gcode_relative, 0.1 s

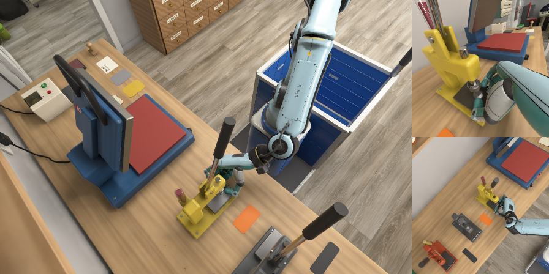R 766 76 893, 64 17 -75, 26 -97 0, 20, tips 20 30 128, 20 82 129, 7 52 88, -12 48 82, -26 46 71. Camera 917 247 1691, -29 -38 -88, -71 70 -7

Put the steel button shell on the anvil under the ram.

G91 G1 X-13.7 Y-3.7 Z5.5 A-0.2 B-0.6 C0.6 S19.5
M100 (ring) 0.1 -1.1 -2.0
